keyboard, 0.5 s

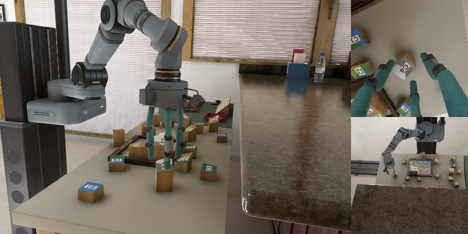R -17 261 653, 0 100 0, 14 0 -99, 67. Base. Camera 361, 1 23 97, 100 -4 0

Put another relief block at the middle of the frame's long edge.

> f28 x40
